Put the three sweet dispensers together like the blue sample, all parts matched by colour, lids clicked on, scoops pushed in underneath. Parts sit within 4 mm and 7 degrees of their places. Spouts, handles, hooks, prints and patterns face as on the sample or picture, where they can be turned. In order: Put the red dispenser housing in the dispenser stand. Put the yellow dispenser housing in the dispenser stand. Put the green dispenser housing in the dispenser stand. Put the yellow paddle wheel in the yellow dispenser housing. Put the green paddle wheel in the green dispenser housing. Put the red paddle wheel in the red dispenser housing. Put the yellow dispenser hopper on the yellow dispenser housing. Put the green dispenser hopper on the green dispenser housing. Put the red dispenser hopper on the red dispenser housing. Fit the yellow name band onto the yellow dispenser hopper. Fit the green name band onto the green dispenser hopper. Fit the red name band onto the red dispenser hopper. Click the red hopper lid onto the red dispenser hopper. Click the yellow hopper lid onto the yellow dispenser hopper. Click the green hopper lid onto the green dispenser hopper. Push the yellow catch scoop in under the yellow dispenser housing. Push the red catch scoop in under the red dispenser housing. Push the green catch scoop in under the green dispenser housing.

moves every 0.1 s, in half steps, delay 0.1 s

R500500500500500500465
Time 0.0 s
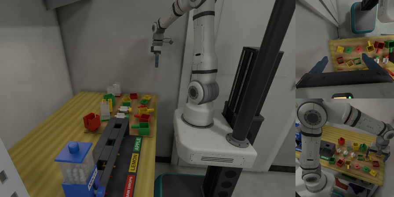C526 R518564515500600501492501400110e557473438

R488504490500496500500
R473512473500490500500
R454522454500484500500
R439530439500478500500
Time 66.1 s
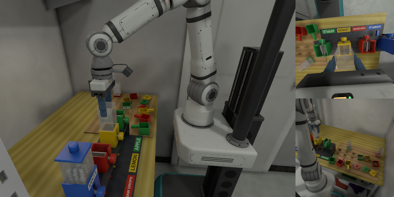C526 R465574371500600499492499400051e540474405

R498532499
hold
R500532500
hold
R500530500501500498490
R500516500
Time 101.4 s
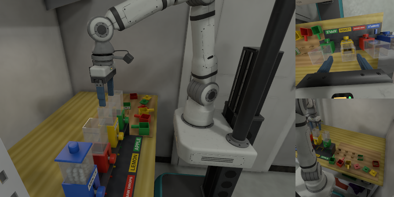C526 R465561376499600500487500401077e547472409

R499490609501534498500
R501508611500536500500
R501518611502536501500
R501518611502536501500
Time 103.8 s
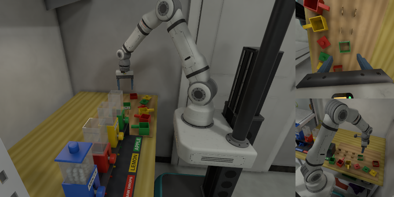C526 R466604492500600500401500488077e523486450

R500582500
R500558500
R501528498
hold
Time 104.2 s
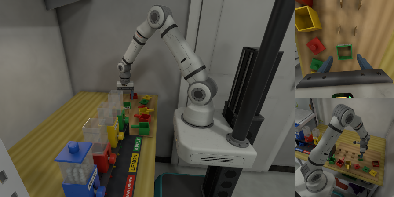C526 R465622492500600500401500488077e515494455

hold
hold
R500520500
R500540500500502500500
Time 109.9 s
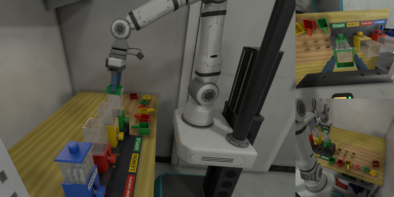C526 R468564399486598489493488401059e559470416

R498526499517500480500
R500534500516500482500
R500546500509500490500
R502558501503500497500
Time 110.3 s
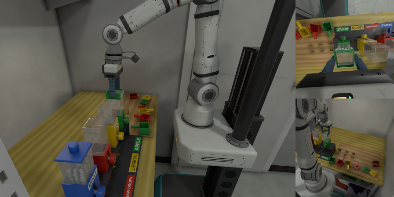C526 R468569399498600498492498400059e551471414

R502572501
R500578500
R500560500
R502534501
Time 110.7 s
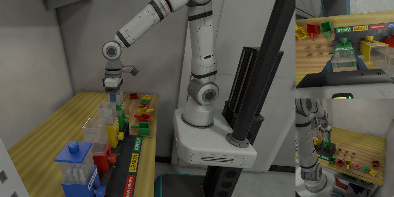C526 R468584399499600500492500400059e543473413

R502512501
hold
hold
R502506501500500500515
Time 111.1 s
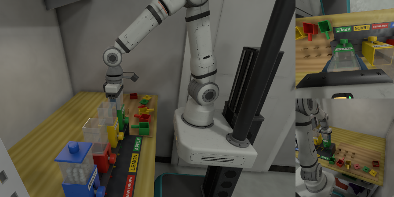C526 R468588399499600500492500400059e541474412

hold
hold
hold
hold
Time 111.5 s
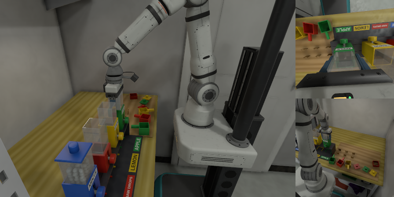C526 R468588399499600500492500400074e541474412

hold
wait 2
R526494498
R551482497
R580468500
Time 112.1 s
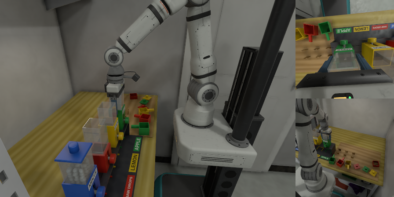C526 R473586399499600500492500400074e546472413

R590462507500504500503
R576476539501512498500
R551496573501522498500
R518516596501528498500
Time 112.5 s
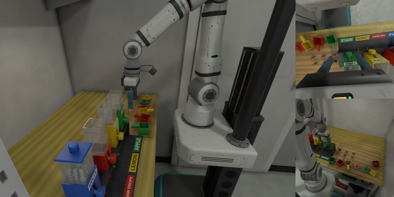C526 R487582404499600500486500401077e561470416

R497526604500530500500
R487530607500530500500
R487532607501530498500
R487532607503530499500
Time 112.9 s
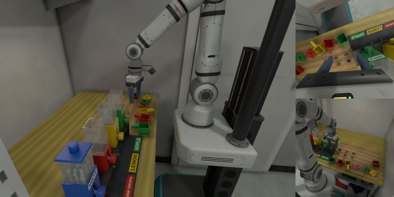C526 R487587426499600499465499406077e560470418

R487532609502530501500
R487530609502530501500
R487530609502530501500
R485532608502530501500
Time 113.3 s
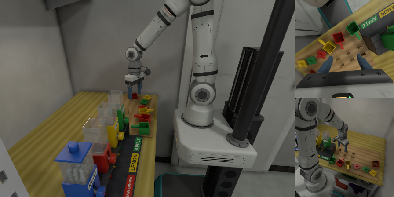C526 R485593448500600500446499416077e550472423

R485532608502530501500
R487532609503530499500
R487532607503530499500
R485532607500530500500
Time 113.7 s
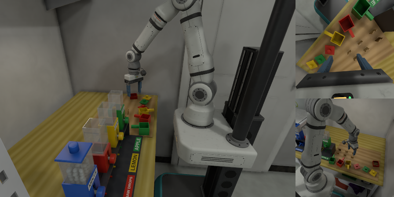C526 R482601473500600500427500432077e537477437

R485532608500530500500
R487532609502530501500
R487532609502530501500
R487532607502530501500
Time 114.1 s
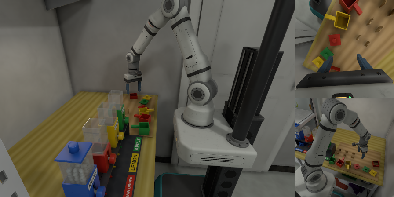C526 R479606493500600500415500447077e530482448

R487534607502530501500
R487534607502530501500
R488534605500530500500
R487538601500528500500
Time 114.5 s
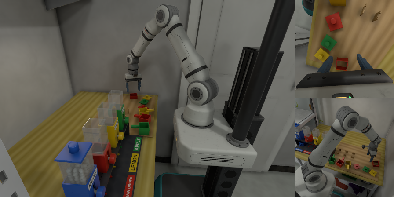C526 R476614518500600499405500470077e523495466

R488542591503524499500
R492540567503518499500
R496536539502512501500
R499522516
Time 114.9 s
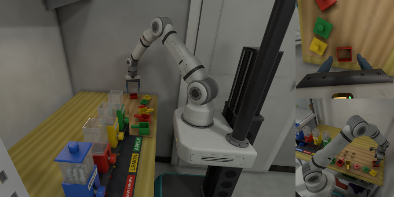C526 R475622532501600500402501482077e520504475

hold
hold
R500498500
R500502500
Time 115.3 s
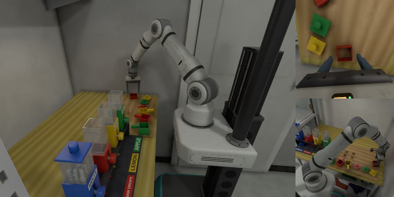C526 R475624533500600500401500484077e519506477

R502518501
R503534499500502500500
R502540501
R500536500500500500493
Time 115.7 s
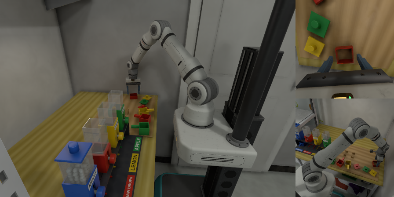C526 R475629533500600500401500485077e518509479

R500522500
R500512500
R500504500500500500493
hold
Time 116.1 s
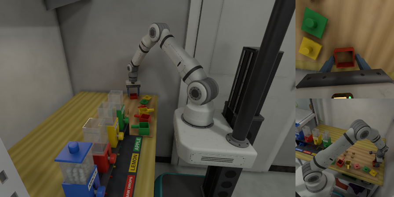C526 R475633533500600500401500484065e517511480

R500498500500500500493
hold
R500498500500500500493
hold
R500496500500500500493
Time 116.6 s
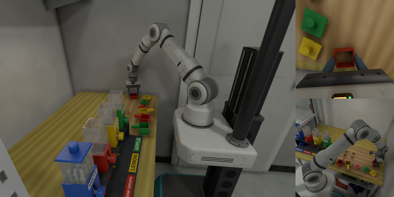C526 R475633533500600500401500484059e517511480

R500472500500500500504
R501442498
R501412498
R500396494500498500500
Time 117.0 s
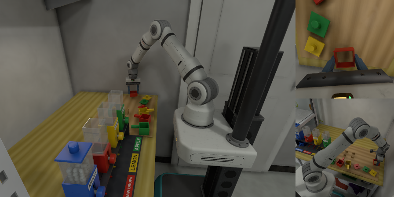C526 R475625533500600500401500484059e518508478

R500390481500492500500
R499394464500484500500
R497406444501474498500
R496420427501466498500
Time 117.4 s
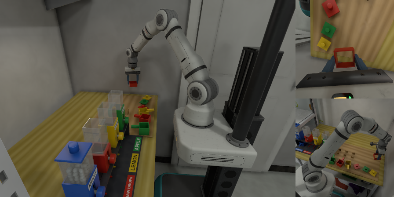C526 R475602528500600501403500476059e524496469

R495438417501462498500
R496454413503462499500
R496466413503462499500
R496470413500462500500
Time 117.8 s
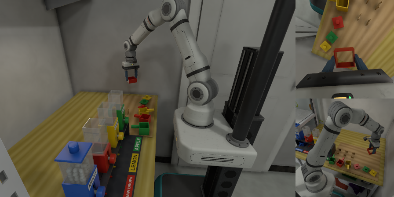C526 R474590510501600503413502451059e530485455

R496470413500460500500
R496470413502460501500
R494470412503460499500
R494470412503462499500
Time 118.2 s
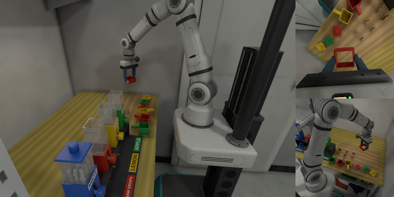C526 R473583489500600505434504425059e537477439

R493470414502462501500
R496468413502460501500
R496470413500460500500
R494470412500462500500
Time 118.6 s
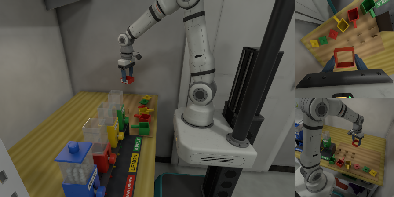C526 R472577473498600507455505411059e542474431

R494470412501462503500
R495470410501460503500
R494470412499460502500
R494470412500462500500
